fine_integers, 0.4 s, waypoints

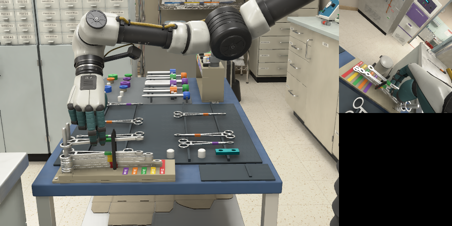R 501 -491 89, -1 1 -100, 59 81 0, 7, tips 15 35 124, 24 56 125, 7 57 126, -10 43 56, -22 42 51. Base. Camera 942 283 426, -61 -73 -31, -77 64 -1
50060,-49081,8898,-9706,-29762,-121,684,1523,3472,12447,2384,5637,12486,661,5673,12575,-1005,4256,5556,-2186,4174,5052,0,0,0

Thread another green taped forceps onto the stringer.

50018,-49041,6459,-9700,-29791,-83,0,1641,5164,11850,2263,5052,12262,563,4596,12070,-1030,4240,5560,-2123,4126,5097,3,-3,6
